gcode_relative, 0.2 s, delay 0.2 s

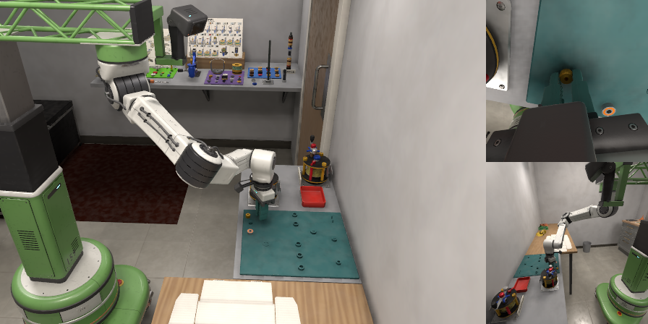R 751 28 26, 0 0 -100, 51 -86 0, 16. Base. Camera 784 -1064 897, -8 86 -51, 99 10 1

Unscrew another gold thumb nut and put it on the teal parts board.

G91 G1 X0.2 Y0.4 Z-0.2 A0.0 B0.0 C0.0 S31.4
